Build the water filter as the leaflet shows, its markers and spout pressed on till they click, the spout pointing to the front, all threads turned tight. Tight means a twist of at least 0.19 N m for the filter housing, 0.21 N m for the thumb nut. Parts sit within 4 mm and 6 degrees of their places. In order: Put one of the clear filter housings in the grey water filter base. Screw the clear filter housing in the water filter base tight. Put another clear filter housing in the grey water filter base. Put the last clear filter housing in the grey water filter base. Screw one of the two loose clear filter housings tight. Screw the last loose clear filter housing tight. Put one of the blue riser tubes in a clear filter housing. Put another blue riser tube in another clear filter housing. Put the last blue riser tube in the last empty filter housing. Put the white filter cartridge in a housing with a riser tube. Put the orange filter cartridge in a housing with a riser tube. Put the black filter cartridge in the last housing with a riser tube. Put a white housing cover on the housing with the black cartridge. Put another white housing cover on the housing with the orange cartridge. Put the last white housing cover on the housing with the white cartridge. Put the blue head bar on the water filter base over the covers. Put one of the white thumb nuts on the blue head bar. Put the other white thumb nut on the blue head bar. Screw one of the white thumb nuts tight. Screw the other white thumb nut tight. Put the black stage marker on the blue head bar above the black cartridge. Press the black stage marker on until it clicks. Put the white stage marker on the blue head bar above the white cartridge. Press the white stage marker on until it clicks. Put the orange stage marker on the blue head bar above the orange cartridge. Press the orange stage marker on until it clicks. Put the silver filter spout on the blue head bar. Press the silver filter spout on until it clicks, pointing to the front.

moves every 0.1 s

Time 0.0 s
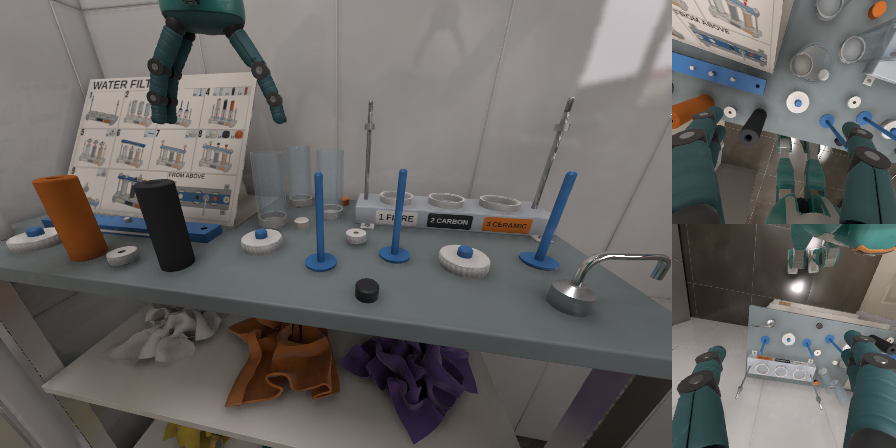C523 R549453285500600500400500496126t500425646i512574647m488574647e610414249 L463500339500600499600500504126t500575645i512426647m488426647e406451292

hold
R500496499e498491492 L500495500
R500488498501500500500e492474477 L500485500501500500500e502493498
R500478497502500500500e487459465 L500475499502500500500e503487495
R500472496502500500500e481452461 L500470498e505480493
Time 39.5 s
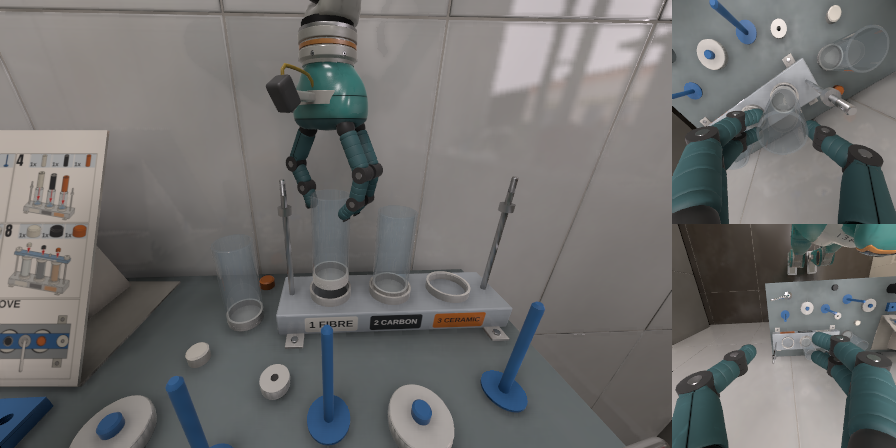C523 R549460283500600499400500496061t500460645i512539646m488539646e600409230 L499527325500600499418501557043t500530645i512470646m488469646e435462286

L499504501
L499505501499499500500
L499505502
L499505501
L500505500
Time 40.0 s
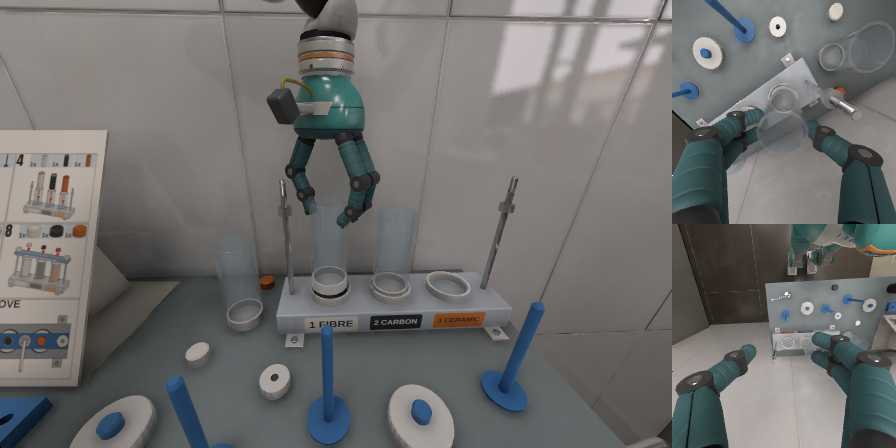C523 R549460283500600499400500496061t500460645i512539646m488539646e600409230 L498529326500600498418501557043t500530645i512470646m488469646e435463286

L500504500
L500504500
L500504501
L500505500
L500500500
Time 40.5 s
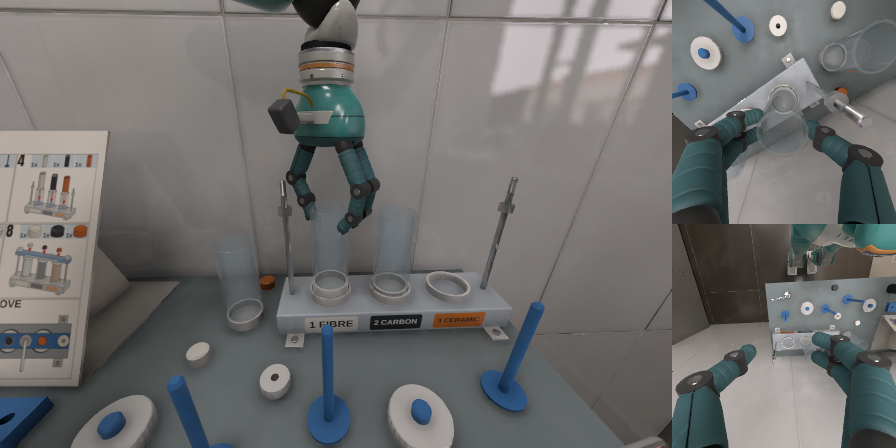C523 R549460283500600500400500496061t500460645i512539646m488539646e600409231 L498531326500600499418501557043t500530645i512470646m488469646e435464287

L500500501
L500500501
hold
hold
hold
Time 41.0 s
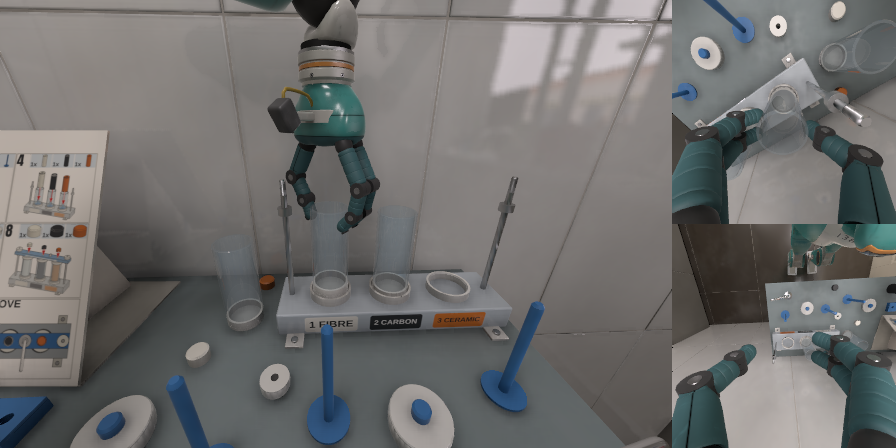C523 R549460283500600499400500496061t500460645i512539646m488539646e600409231 L498531326500600498418501557043t500530645i512470646m488469646e435464287

hold
R501500500
R505499501501500500500
R510498501502499500500
R515497501502498501500e510503491
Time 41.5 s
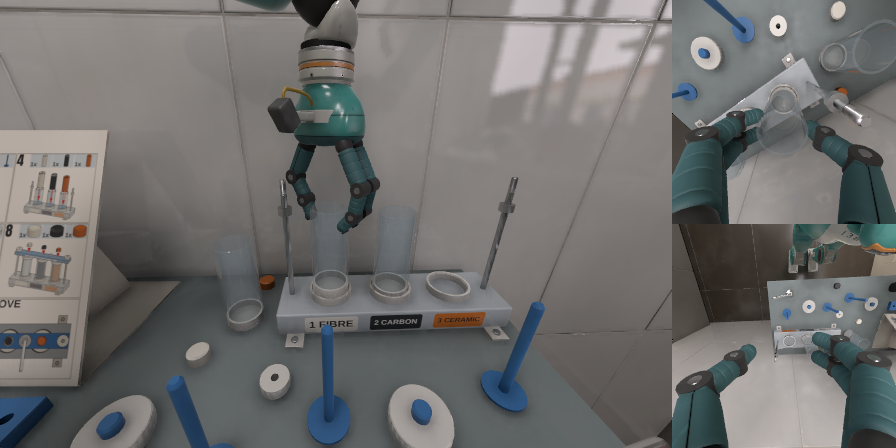C523 R552459283500600501400500495061t500460645i512539646m488539646e602410230 L498531326500600498418501557043t500530645i512470646m488469646e435464287

R521496502502498501500e513504488
R527496502503498501500e517507486 L499500501
R531497501504497502500e521510484
R534499501504495502500e524513484
R535500500504494502500e526517484 L500500501
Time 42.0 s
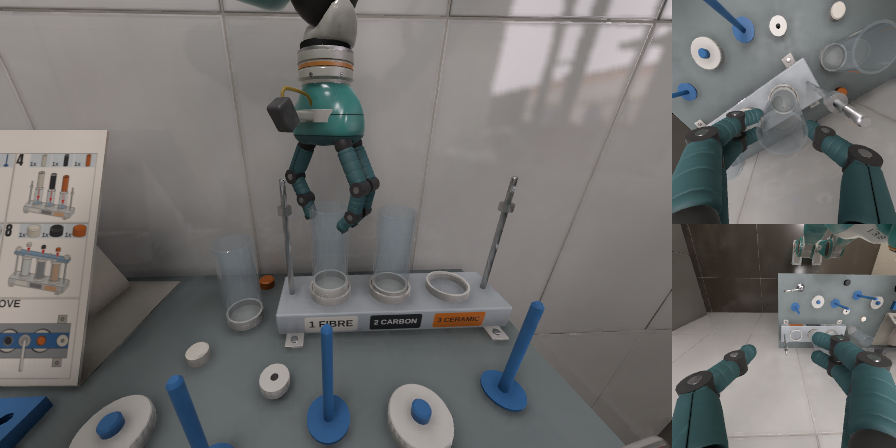C523 R567458284495600508401496488061t500460645i512539646m488539646e612414222 L498531326500600498418501557043t500530645i512470646m488469646e435464287

R537505499504493503500e528521485
R536510499503491503500e529526487
R534514500503488504500e528529490
R529520501502486504500e527533496
R523524502502484504500e526537500
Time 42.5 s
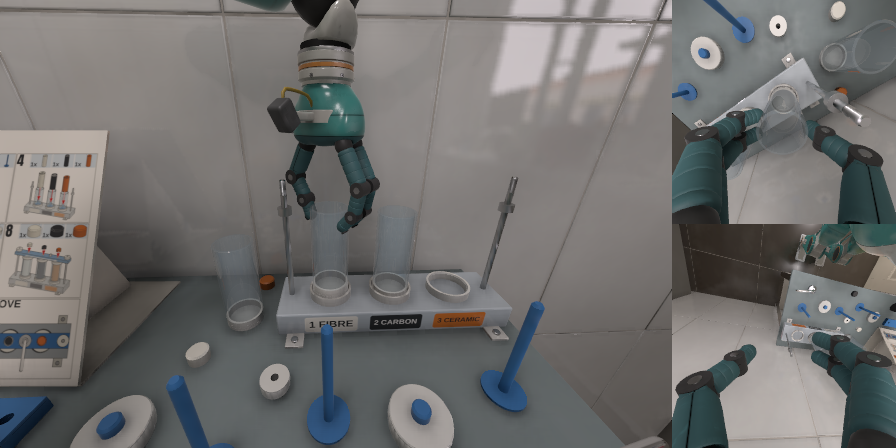C523 R584466284485598511406489466061t500460645i512539646m488539646e628430216 L498531326500600498418501557043t500530645i512470646m488469646e435464287

R516528504502482504500e523539506
R508531506502479504500
R499533508502475503500e516539518
R490535510502473503500
R480533511502471502500e505535532
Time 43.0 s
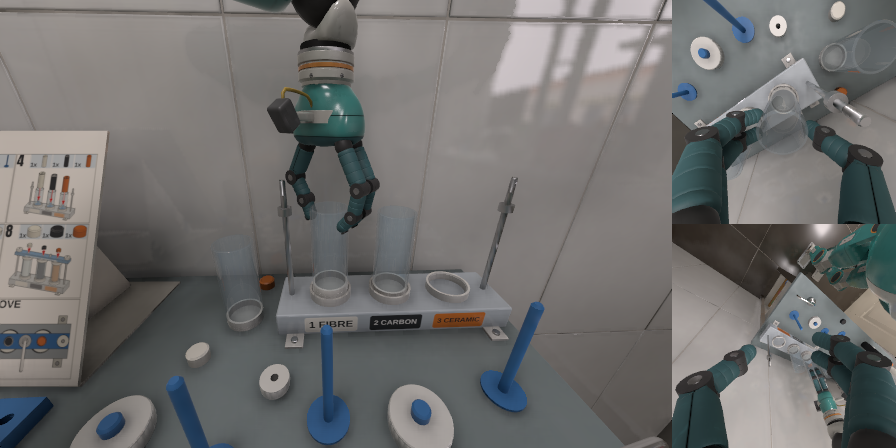C523 R584483288474596505432485428061t500460645i512539646m488539646e637451224 L498531326500600498418501557043t500530645i512470646m488469646e435464287

R473532510502469501500e500534538 Le500500500
R467528510504467500500e494529540
R463525508504467498500e489523542
R460522506505466497500e484518543
R459519504505466497500e481512541
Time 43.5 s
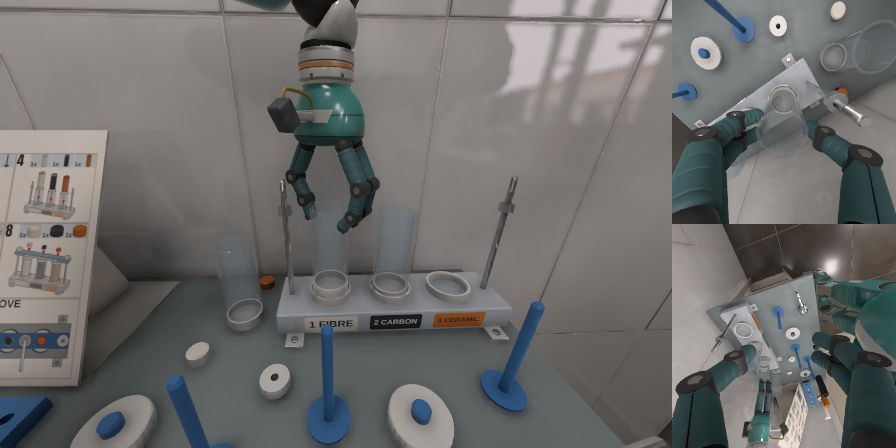C523 R564497291476597496488493401061t500460645i512539646m488539646e633466247 L498531326500600498418501557043t500530645i512470646m488469646e435464287

R460515502505467496500e478507540
R462513500505469495500e475503538
R465511499505471494500e475499534
R469508497505473494500e475496529
R472508496505476494500e476495525
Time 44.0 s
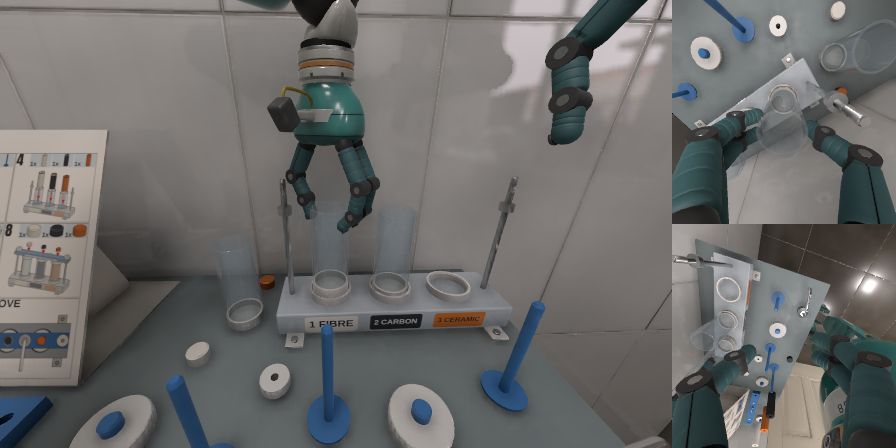C523 R545503291490599495542500409061t500460645i512539646m488539646e620467267 L498531326500600498418501557043t500530645i512470646m488469646e435464287

R477505497504479495500e478494520
R481505497503482495500e481494517
R485504497503486496500e484494513
R489503497502489497500e488496509
R493501499502493498500e492497506
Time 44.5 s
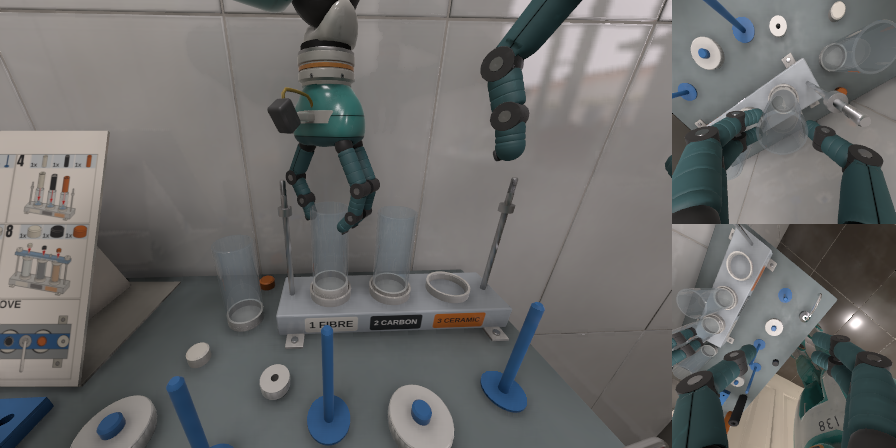C523 R537506289499600499566500425061t500460645i512539646m488539646e610464275 L498531326500600498418501557043t500530645i512470646m488469646e435464287

R497501499501496499500e496498503
hold
R500500500500500500500
hold
hold
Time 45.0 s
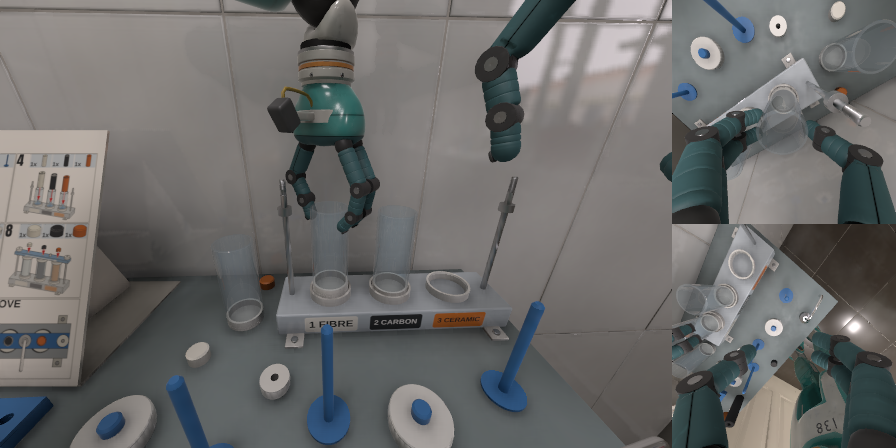C523 R537505289500600499568500426061t500460645i512539646m488539646e609464276 L498531326500600498418501557043t500530645i512470646m488469646e435464287

Lt500491498i500508499m500509498
Lt500498500i500501500m500502500
Lt500501500i500499500m500499500
Lt500502500i500498500m500498500
Lt500504500i500497500m500497500
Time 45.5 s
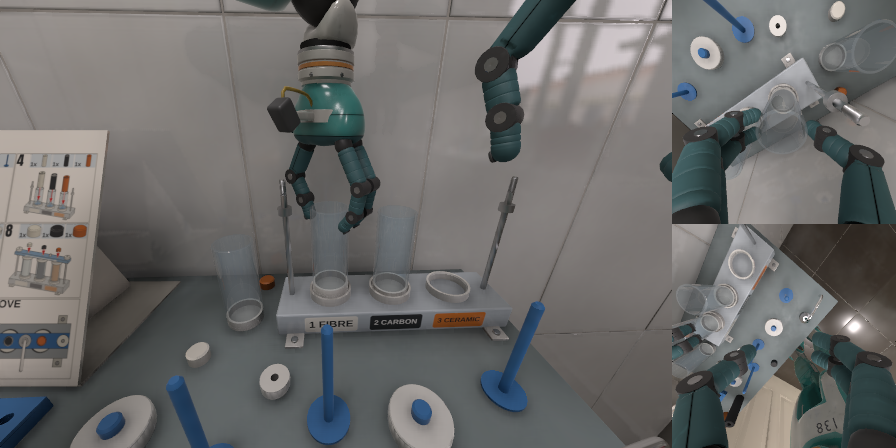C523 R537506289500600499568500426061t500460645i512539646m488539646e609464276 L498531326500600498418501557048t500532645i512467647m488467647e435464287

Lt500504500i500497500m500497500
Li500497500m500497500
L500500500m500499500
L500496500t500501500
L500485500t500501500
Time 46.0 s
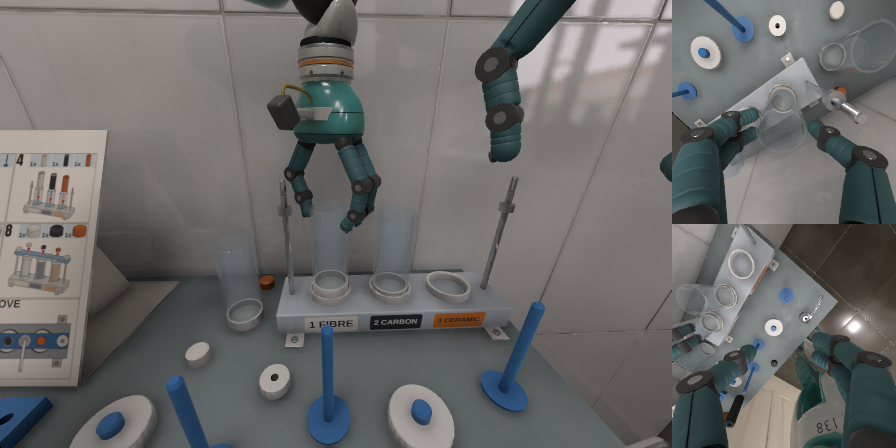C523 R537506289500600499568500426061t500460645i512539646m488539646e609464276 L498529326500600498418501557054t500535645i512464647m488464646e435464287

L499472499t500502500
L497461498500501500500
L491458495500502500500
L478465489500503500500
R496500502 L464476482499505500500
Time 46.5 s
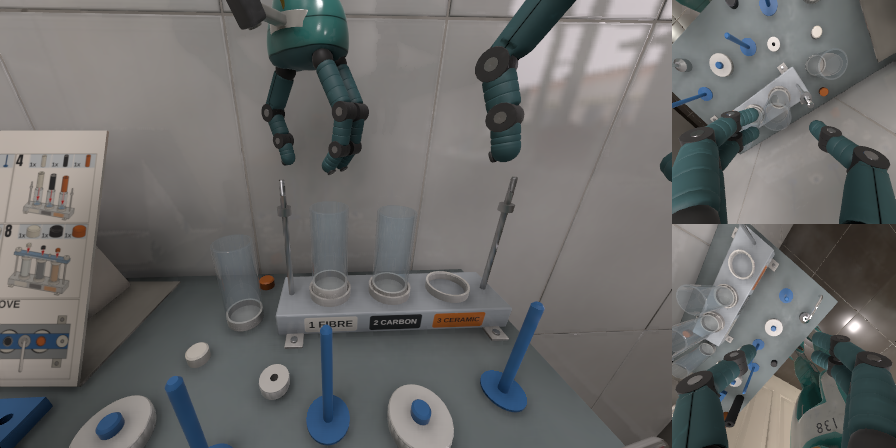C523 R536506289500600499568500426061t500460645i512539646m488539646e609464276 L491511323500600499420501559055t500537645i512464647m488464646e429454284

R486501507 L452486477499508500500
R472503513e476493515 L445495474500509500500
R458505521e462492522 L442501472500510500500
R448505526e450497526 L441502471500513500500
R443505528 L441505472499517500500
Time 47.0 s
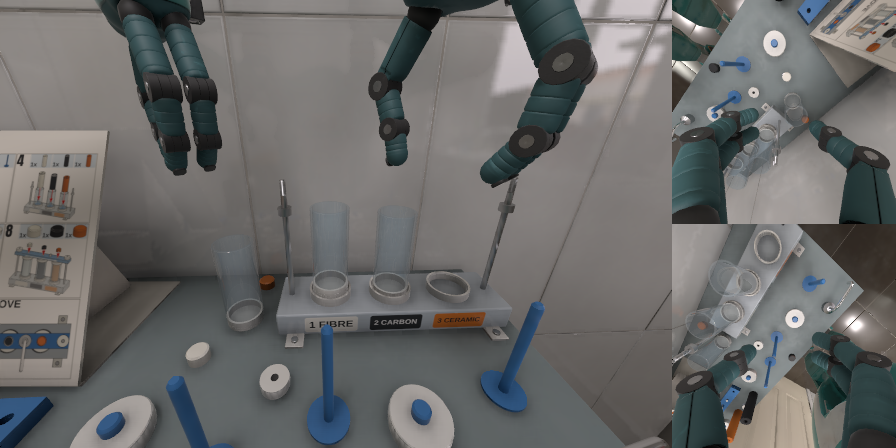C523 R516508299500600499568499426061t500460645i512539646m488539646e593462285 L461509308501600499434501575055t500537645i512464647m488464646e399452272

R442503529 L442504473499520500500
R442504529 L442505472500522500500
R442507528 L443505472500522500500
R443511528 L444504473500519500500
R444515528501501501500 L450503476499515500500
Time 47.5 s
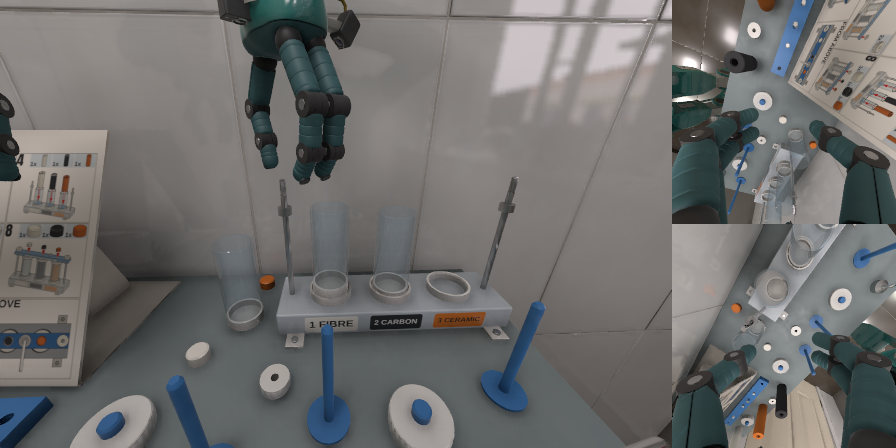C523 R485512314501600498568498426061t500460645i512539646m488539646e560463292 L430511293501600500466501594055t500537645i512464647m488464647e375453247

R447520527 L463502482499510501500
R455525523501500501500 L478501490500506501500
R470532517 L490501496
R484534510 L497500499500501500500
R495531504
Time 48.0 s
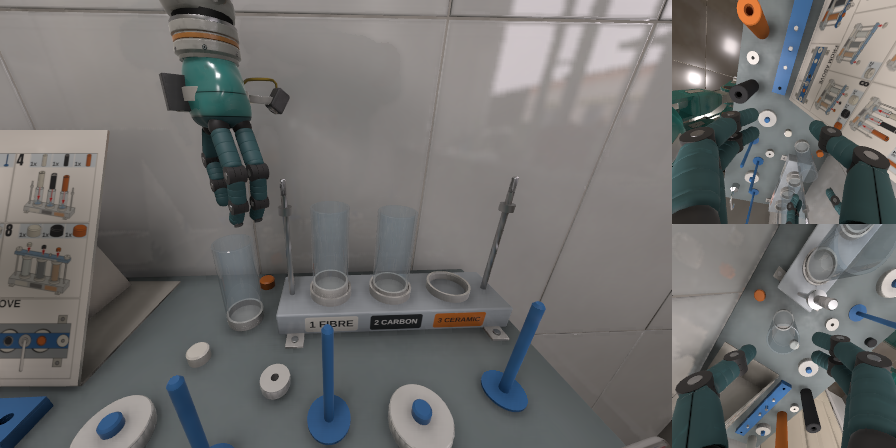C523 R468527322500600499567499426061t500460645i512539646m488539646e535469289 L422512289501600499474501596055t500537645i512464647m488464647e369452236

R499522501 L501499501
R500512500
hold
hold
R498510498
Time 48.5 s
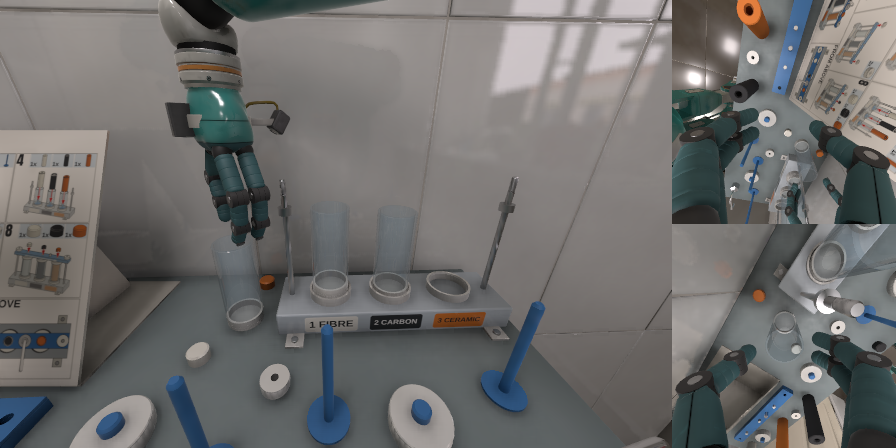C523 R467532322500600500567500426061t500460645i512539646m488539646e535473289 L422511289501600499474501596055t500537645i512464647m488464647e369452236

R495519497500500499500
R495523497
R497521498
R500514499
hold
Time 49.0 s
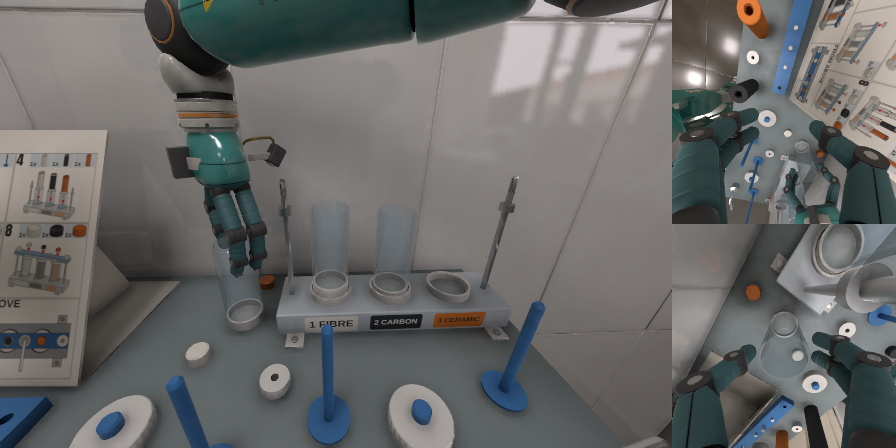C523 R466542321501600499567499426061t500460645i512539646m488539646e533478288 L422511289501600499474501596055t500537645i512464647m488464647e369452236

hold
Rt500504500i500496500m500496500
Rt500507500i500493500m500493500
Rt500505500i500496500m500496500
R500500500i500498500m500498500
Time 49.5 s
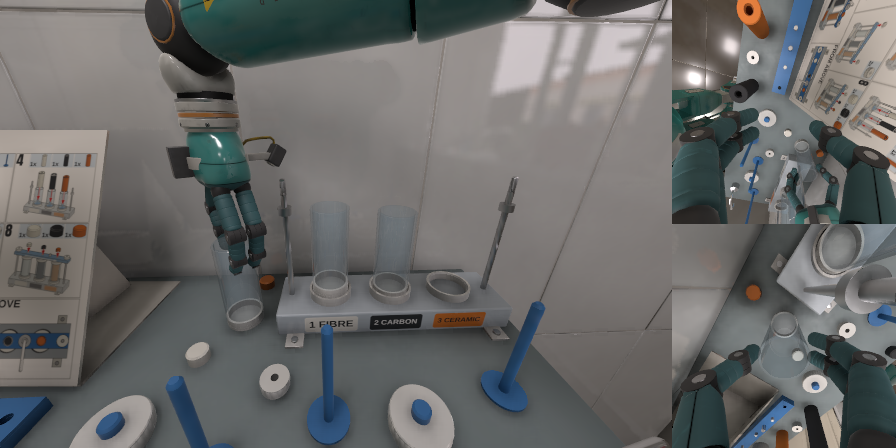C523 R466542321500600499567499426051t500465645i512534646m488534646e533478288 L422511289501600499474501596055t500537645i512464647m488464647e369452236

Rt500505500i500495500m500495500
hold
hold
Ri500498500m500498500
Rt500510498i500494499m500493499
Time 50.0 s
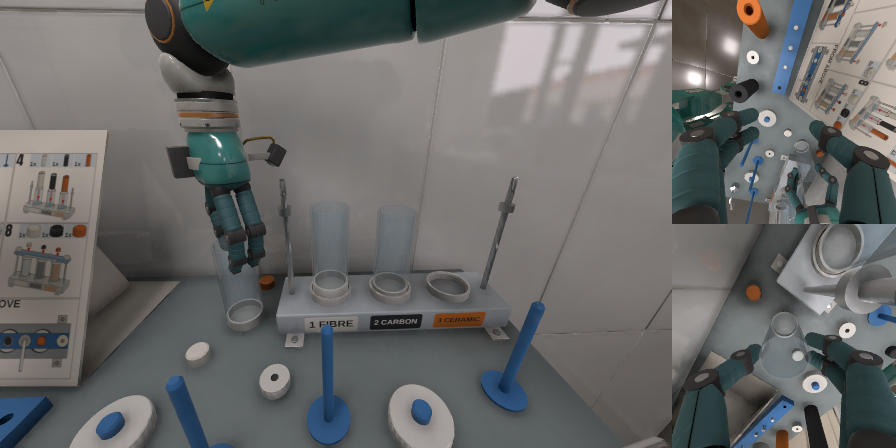C523 R466542321500600499567499426047t500468646i512531647m488532647e533478288 L422511289501600499474501596055t500537645i512464647m488464646e369452236

Rt500516496i500489498m500488498
Rt500517495i500488497m500487497
Rt500517495i500487497m500485497
Ri500487497
hold
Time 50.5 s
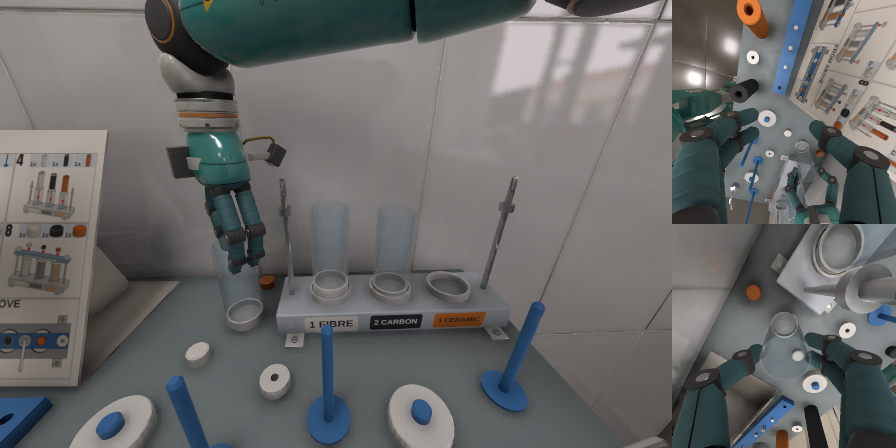C523 R466542321501600499567499426044t500470645i512530646m488531647e533478288 L422511289501600499474501596055t500537645i512464647m488464647e369452236

hold
R500490500
R501479499
R506468493
R513464485
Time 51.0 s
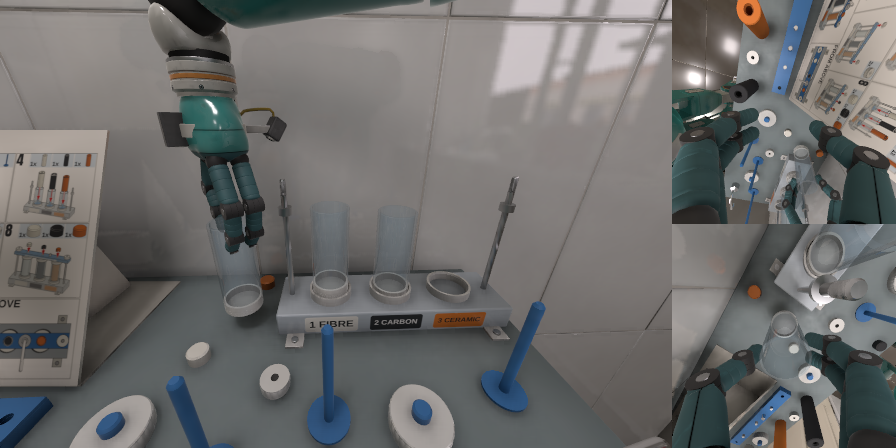C523 R468532319500600500567500426044t500470645i512530646m488531647e535474289 L422511289501600499474501596055t500537645i512464647m488464647e369452236

R522460478
R529460472
R534461468499499499500
R536464468 L502500500t500503500i500497500m500497500
R541469469499499500500 L509500504500497500500
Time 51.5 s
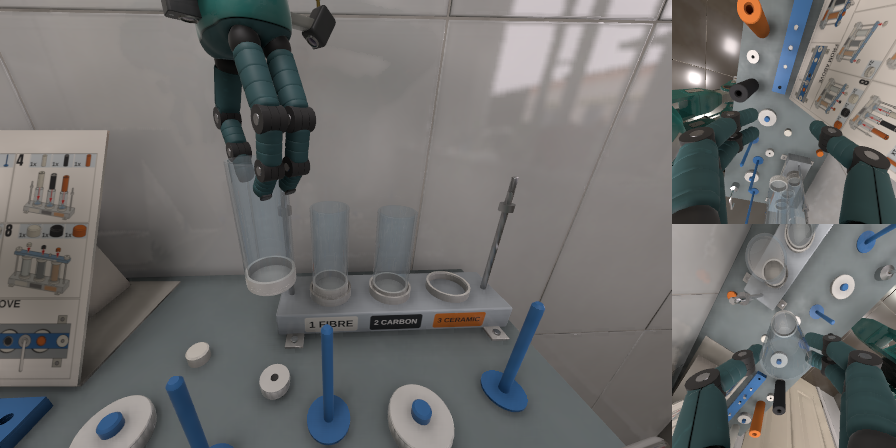C523 R485511304501600500568500427044t500470645i512530647m488531647e556463292 L423511290501600499473501596057t500538645i512463647m488464647e369452236

R547475472 L520500510500492500500i500497500m500497500e510499521
R553486479 L535499517500487501500e518499535
R558495485 L547499522500482501500
R559506495499499500500 L553499525500478500500
R557513506 L555499526500474500500
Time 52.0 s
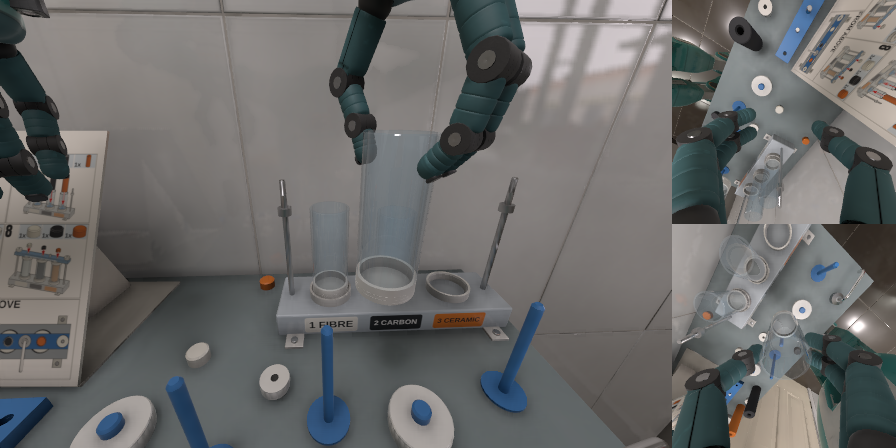C523 R514508296500600500569500428044t500470645i512530647m488531647e585461288 L445511300500600499445501583061t500540645i512461647m488462646e381453256

R551518519499499499500 L555498526500472500500
R545520530 L555498526500472500500
R538522538500499499500 L555499526500475500500e549496534
R533524543 L555499526500479499500
R529523543 L554499526501484499500
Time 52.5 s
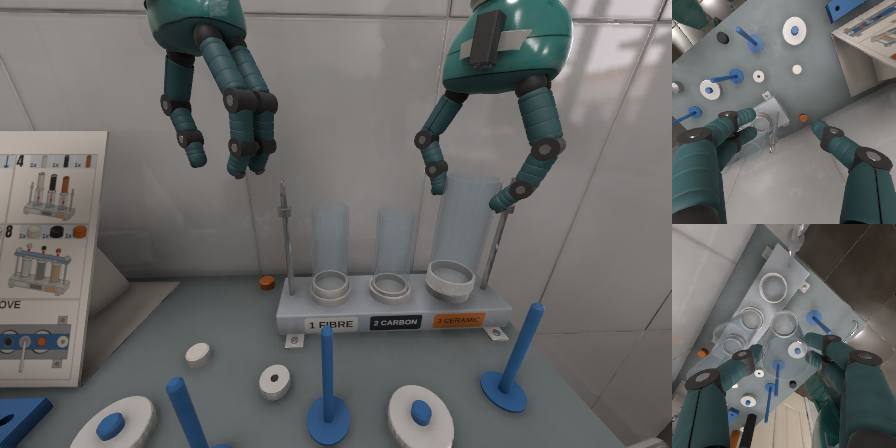C523 R536520315501600499570499429044t500470645i512530646m488531647e602468281 L475511314500600498414501550061t500540645i512461647m488462646e407452276

R526521541500499500500 L554501526501487500500
R520516532 L552505525500488500500
R514511521 L546510522500489500500
R506505510 L531518514501493499500
L516524507501496499500
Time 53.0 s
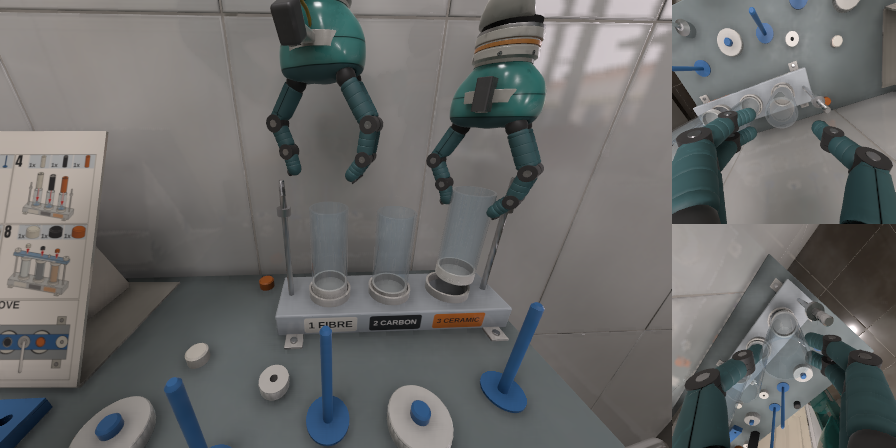C523 R544526327500600499571499429044t500470645i512530647m488531647e602472281 L498516325500600498406501533061t500540645i512461647m488462646e434456285

L505526503
R499500500501500500500 L501523502
L500513501
hold
L499500499
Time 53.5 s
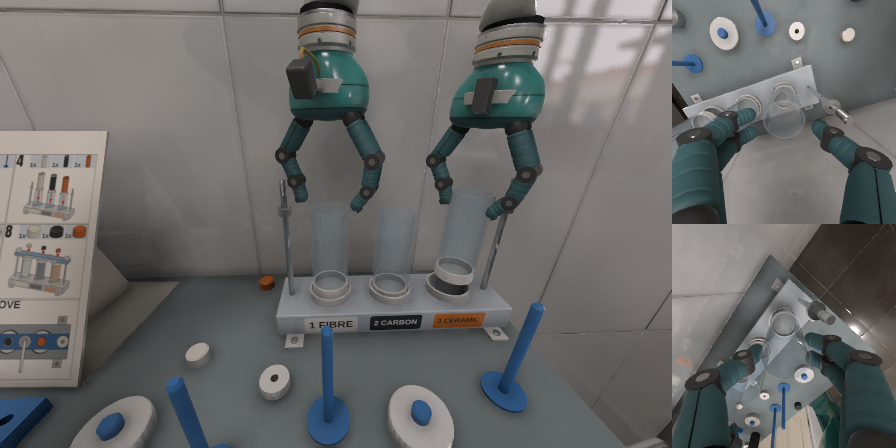C523 R544526327500600500571500429044t500470645i512530647m488531647e603472281 L498524326501600499405501532061t500540645i512461647m488462646e435461286

hold
hold
R499502501499500500500
R498503502
R498504502498500499500
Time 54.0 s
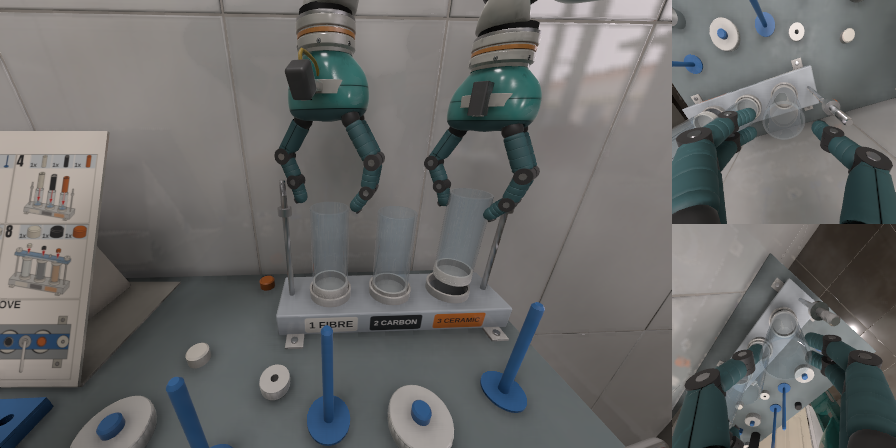C523 R543527328500600498571499429044t500470645i512530647m488531647e602472281 L498524325501600499405501533061t500540645i512461647m488462646e435461286

R498505501
R498506501
R499505501
R500505500
R500505500
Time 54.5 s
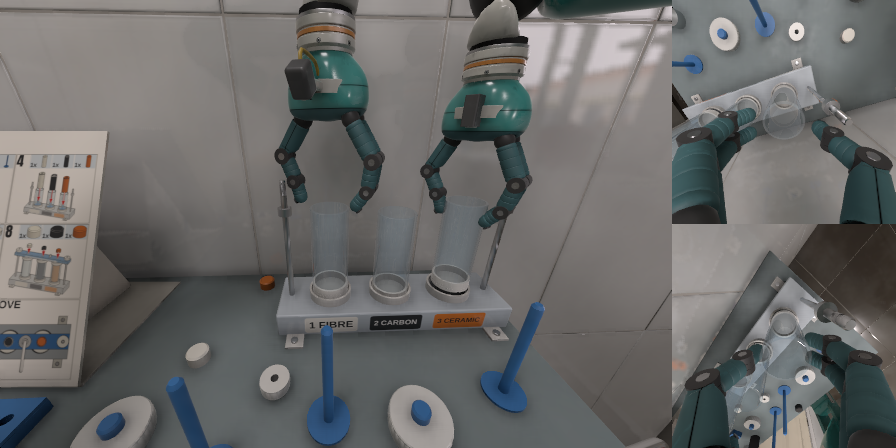C523 R543530328501600497571497429044t500470645i512530647m488531647e600474282 L498524325501600499405501533061t500540645i512461647m488462646e435461286

R500505500
R500504500
R500504500
R500503500
hold
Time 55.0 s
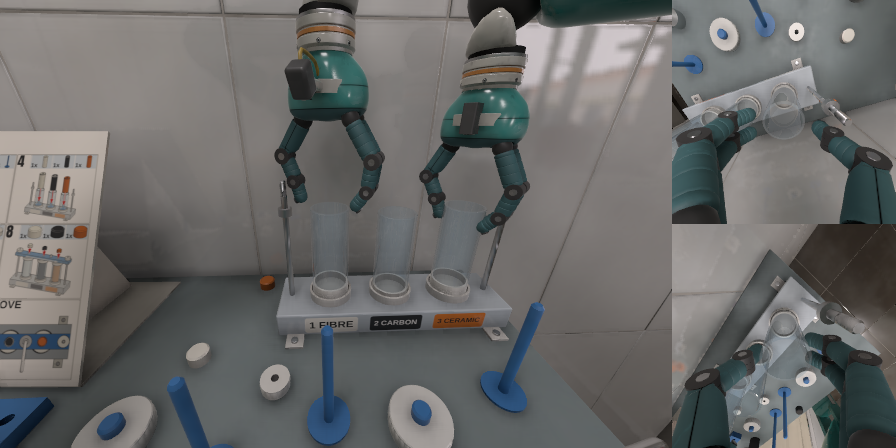C523 R542531328501600498571498429044t500470645i512530646m488531647e600475282 L498524325501600499405501533061t500540645i512461647m488462646e435461286

R500500500
hold
hold
hold
L500499500
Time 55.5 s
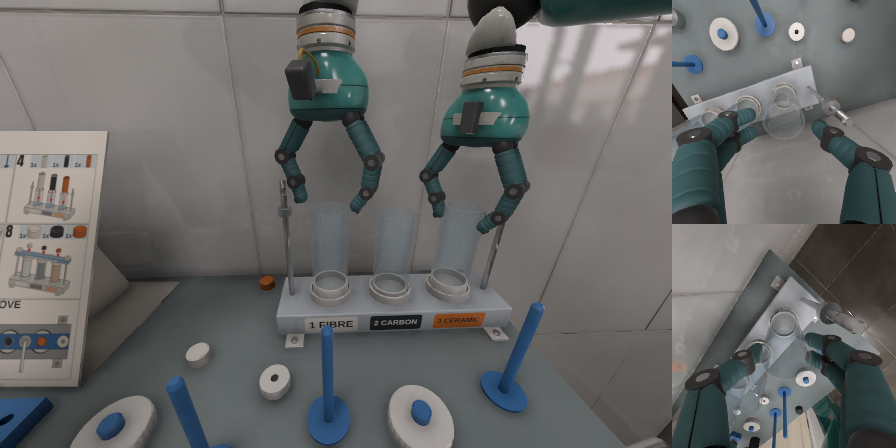C523 R542531328501600497571497429044t500470645i512530646m488531647e600475282 L498524325501600499405501533061t500540645i512461647m488462646e435461286

hold
L500501500
L500505500
L500509500501500500500
L500512501
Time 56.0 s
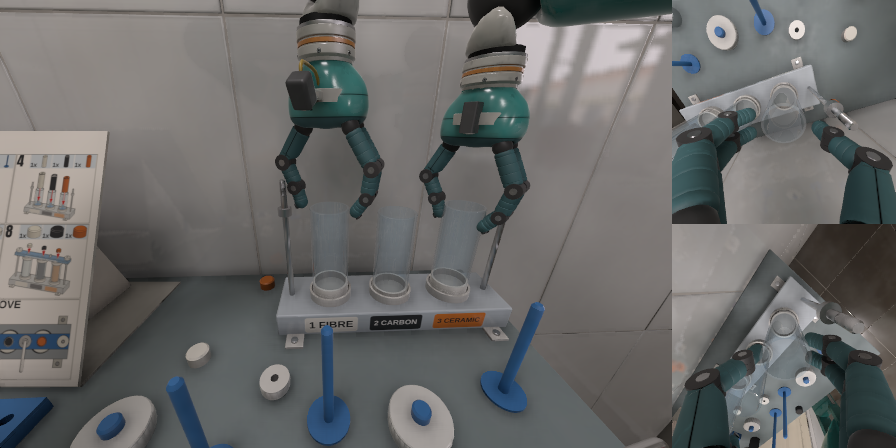C523 R542531328501600497571497429044t500470645i512530646m488531647e600475282 L498527325501600499405501533061t500540645i512461647m488462646e435462286

L500512501
L500511500
L500508500
hold
hold
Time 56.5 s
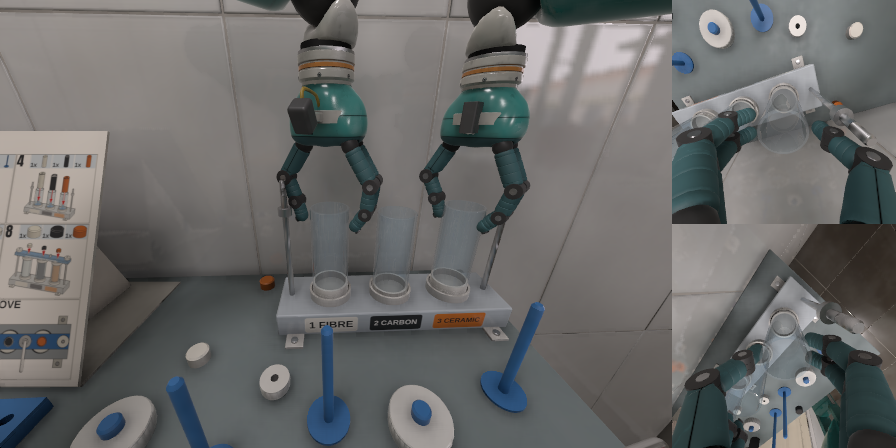C523 R542531328501600497571497429044t500470645i512530646m488531647e600475282 L498531326501600499405501533061t500540645i512461647m488462646e435464286

Lt500498500i500502500m500502500
L500500500t500490500i500510500m500510500
Lt500497500i500502500m500502500
Li500501500m500501500
Lt500495500i500505500m500505500
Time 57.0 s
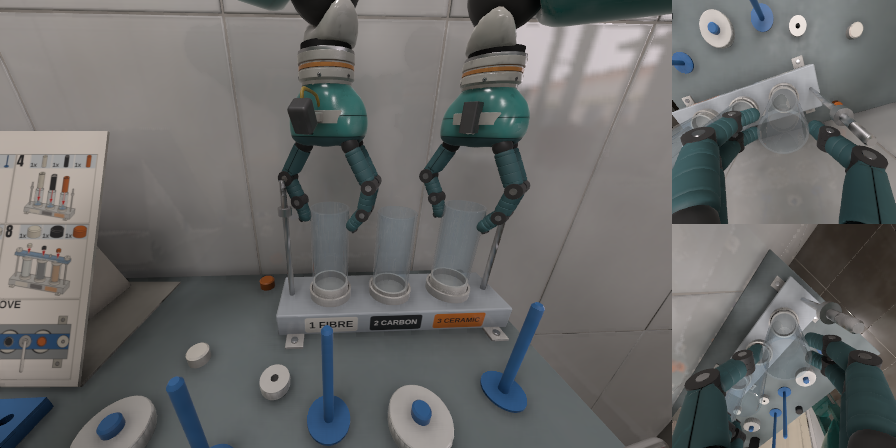C523 R542531328501600497571497429044t500470645i512530646m488531647e600475282 L498531326501600499405501533053t500536645i512465647m488465647e435464286

Lt500495500i500505500m500505500
hold
Lt500498500i500501500m500501500
Lt500493499i500505499m500505499
Lt500488497i500509498m500508498
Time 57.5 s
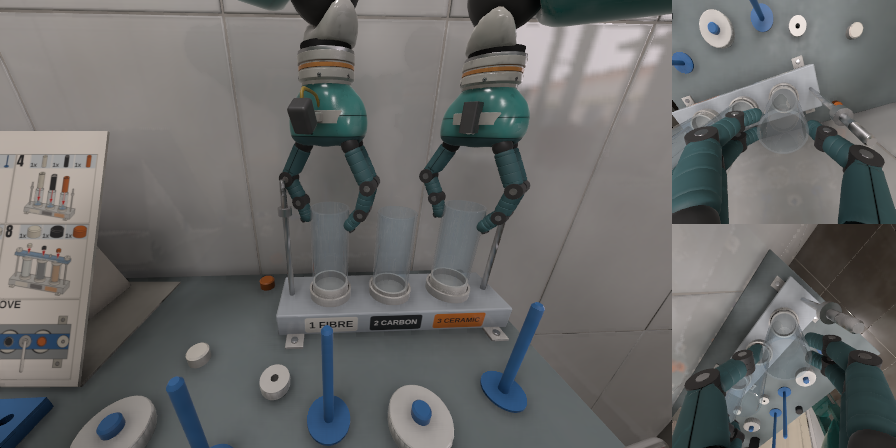C523 R542531328501600497571497429044t500470645i512530646m488531647e600475282 L498531326501600499405501533046t500532646i512469647m488469647e435464286

Lt500487497i500510498m500510498
Lt500486497i500511498m500511498
L501501500
hold
L500501500
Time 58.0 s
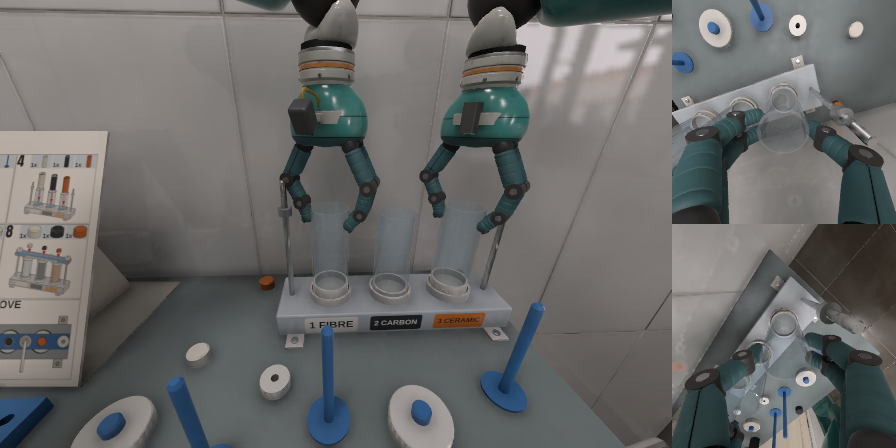C523 R542531328501600497571497429044t500470645i512530646m488531647e600475282 L498531326501600500405501533044t500531645i512470647m488470646e435464286

hold
hold
R501500499501521500500t500515496m500485496 L501501500500523501500
R501500498502543500500 L501501500500546501500
R500500498501551500500t500514497i500489498m500486497 L501501499500555500500
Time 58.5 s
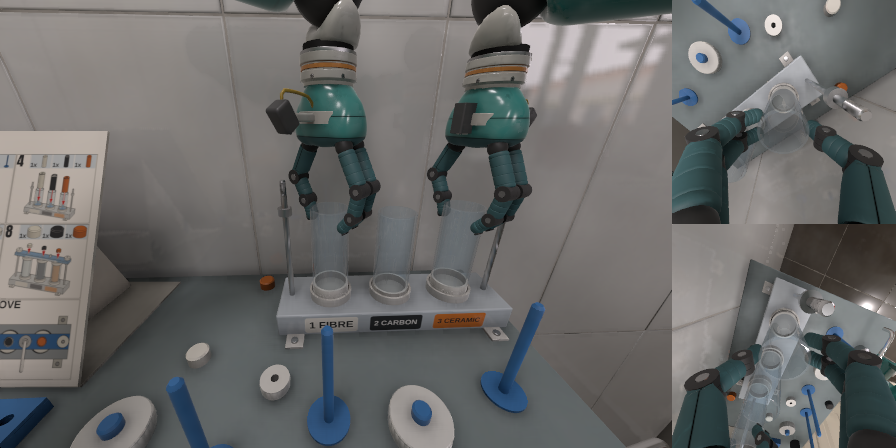C523 R543531328501600499537499407044t500469645i512529646m488530646e601475281 L499531326500600499428500569044t500531645i512470646m488470646e435465286

R500500499500551500500m500488497 L500501499500556500500
R500500499500552500500i500490498 L500501499500557500500
R499501500500552500500 L500501500500557501500
R499501500500552500500 L500501500500556500500
R500500500500552500500 L500501500499556500500
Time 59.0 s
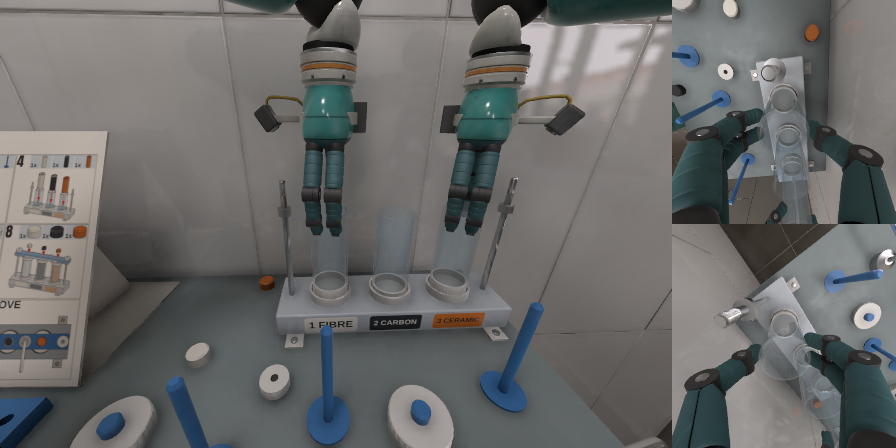C523 R543531327501600499445500416044t500469645i512529646m488530646e601475281 L499531326500600499523501597044t500532645i512470647m488470646e435466287

R500501500500552500500 L500501500499556500500
R500501500500549500500t500511498i500493499m500491498 L500501500500553500500t500489498i500508499m500507499
R500501501500530500500t500504500i500498500m500497500 L499501500500533500500t500496500i500503500m500502500
R500501501500507500500t500499500i500501500m500501500 L499501500500508500500t500501500i500499500m500499500
R500500501500482500500t500498500i500502500m500502500 L500501500500482500500t500502500i500498500m500498500
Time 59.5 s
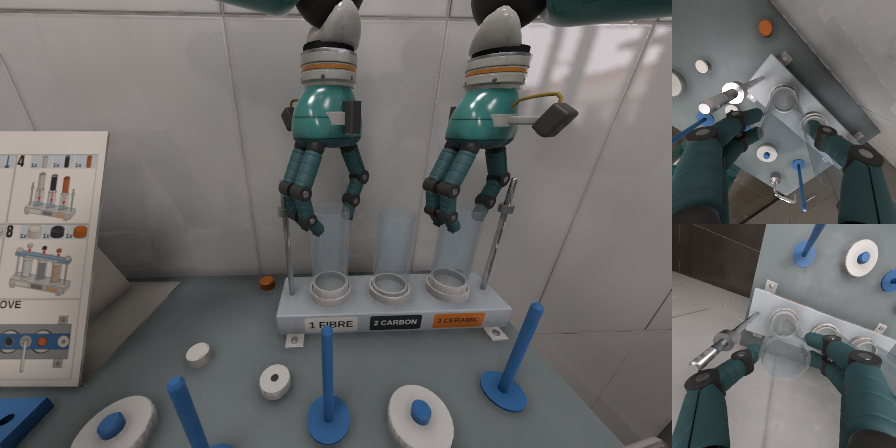C523 R543531327501600499412501453047t500467646i512531647m488531647e601476281 L499531325500600499571501570047t500533646i512469647m488469647e435467287

R500501501500463500500t500498500i500502500m500502500 L500501500500464500500t500502500i500498500m500498500
R500501501500455500500 L499501501500456500500i500498500
R500500500500453500500 L499499501501453500500
R500499500500453500500 L500499500500454501500
R500500500500453500500 L501500500500454500500
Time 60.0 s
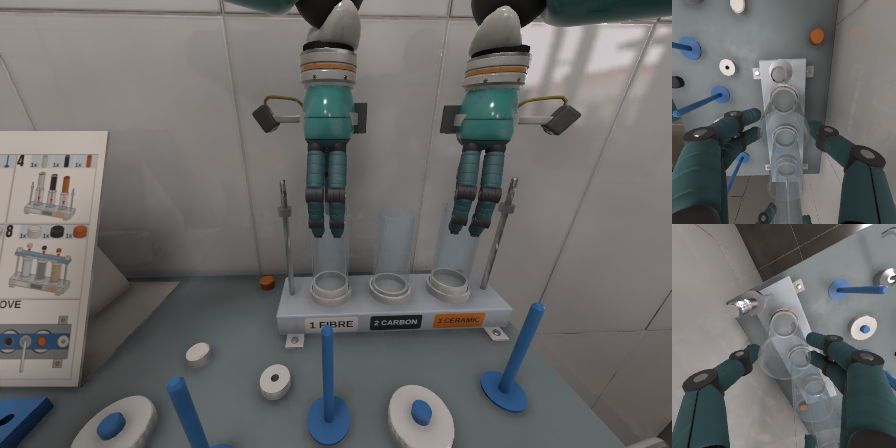C523 R543531328501600499476499403049t500466646i512532647m488533647e601476281 L499531326500600499497501600050t500534646i512467647m488468647e435466287

R500500500500453500500i500501500 L501501500500454500500m500499500
R500500500500453500500 L500500500500454500500
R500500500500454500500 L500500500500454500500
R500500500500454500500 L499500500500454500500
R500500500500453500500 L499500500500454500500
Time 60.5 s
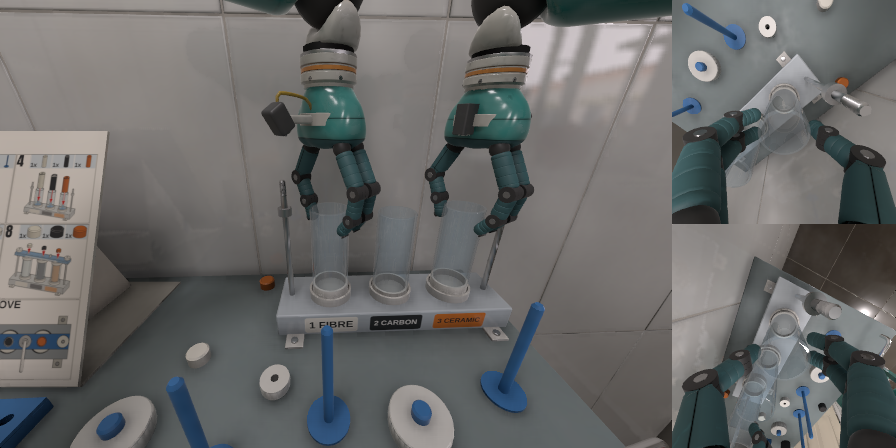C523 R543531328501600499559499419050t500466646i512533647m488533647e601475281 L499531326500600499422501563050t500535646i512467647m488467647e435465287

R500500500500456500500t500505500i500496500m500496500 L500500500500458500500t500495500i500504500m500504500
R500500500500472500500t500503500i500498500m500498500 L500500500500473500500t500497499i500502499m500502499
R500500499500495500500t500508498i500495499m500495499 L500500500500495500500t500492498i500506499m500505499
R500501499500522500500t500511497i500492498m500492498 L500500499500522500500t500489497i500508498m500508498
R500501499500544500500t500513496i500491498m500491498 L501500499500544500500t500487497i500509498m500509498
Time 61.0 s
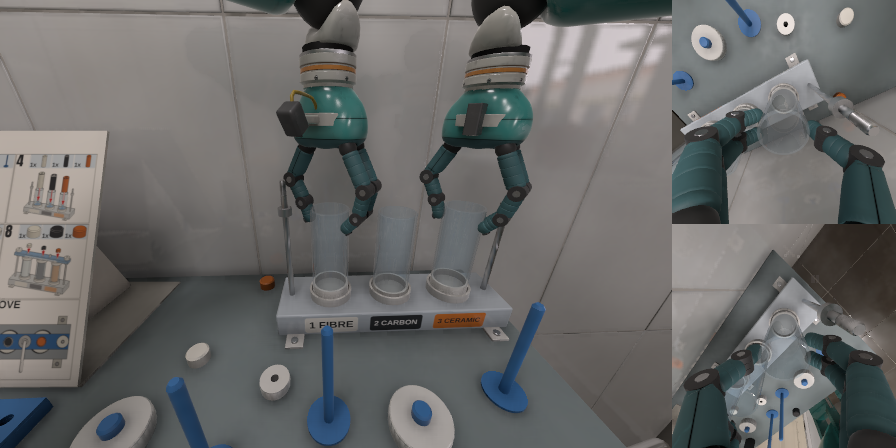C523 R543532328501600499567499425045t500468645i512530646m488530646e602475281 L499532325500600499417500555045t500532645i512470646m488470646e435465286

R500500499500554500500t500514496i500490498m500490498 L501500500500554500500t500486497i500510498m500510498
R500500499500556500500t500514497 L500500500500556500500
R500500500500556500500e500497500 L500500499500556500500
R500500500500556500500 L500500499500556500500i500510498
R500500500500557500500 L500500499500557500500
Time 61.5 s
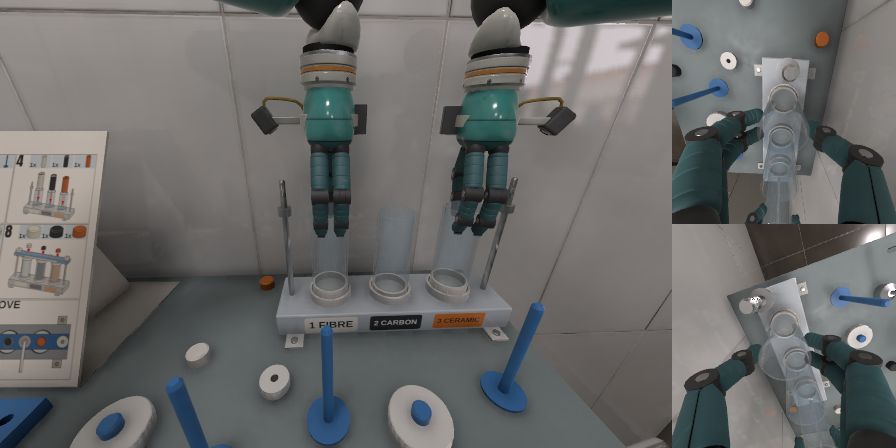C523 R543532327501600499469499405044t500469645i512530646m488530646e601475281 L499532326500600499506501600044t500531645i512470646m488470646e435467287

R500500500500556500500 L500500500500556500500
R500500500500556500500 L500500500500556500500
R499500500500551500500t500510498i500493499m500492499 L500500500500551500500t500490498i500507499m500507499
R499500500500533500500t500503500i500497500m500497500 L499500500500533500500t500497500i500503500m500502500
R500500500500508500500t500499500i500501500m500501500 L499500500500508500500t500501500i500499500m500499500
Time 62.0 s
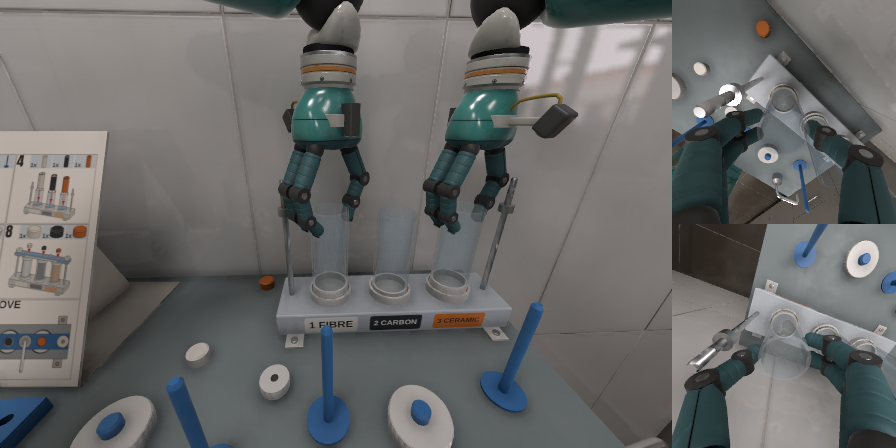C523 R543532327501600499410500456045t500468646i512530647m488530647e601476281 L499532325500600499576500565045t500532646i512470646m488470646e435468287

R500500501500479500500t500498500i500502500m500502500 L499500500500479500500t500502500i500498500m500498500
R500500501500456500500i500502500m500502500 L500500500500456500500
R500500500500445500500 L500500500500445500500
R500500499500444500500 L500500500500444500500
R500500500500445500500 L500500500500445500500
